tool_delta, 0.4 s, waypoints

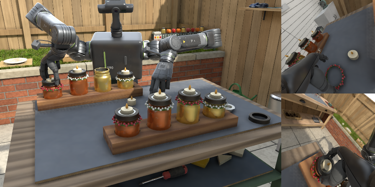R -373 312 963, -1 100 0, -75 -1 66, 66, tips 16 6 124, 24 88 125, 6 88 125, -10 42 56, -22 42 51. L 72 368 942, -1 100 -2, 37 2 93, 96, tips 16 13 123, 24 -106 124, 6 -106 125, -10 -40 67, -21 -39 60. Base. Camera 1290, 0 36 93, 100 0 0

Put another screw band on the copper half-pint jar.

R501499498500500499501t500499500i500501500m500501500r500500500l501499501 L496500519t500500501i500500500m500500500r500500500l500500500 B500500500
